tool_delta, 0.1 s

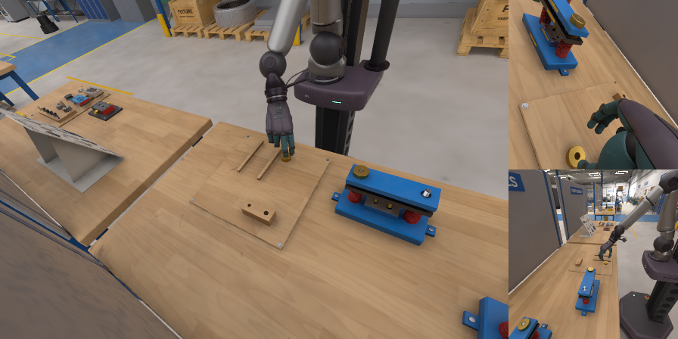R 17 510 547, 0 100 0, 1 0 -100, 46, tips 14 16 124, 24 77 125, 6 77 125, -10 40 66, -21 39 59. Base. Camera 575, -13 73 67, 99 17 0

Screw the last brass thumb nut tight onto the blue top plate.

R492491512500500491499t500500500i500500500m500501500r500500500l500500500 B500500500
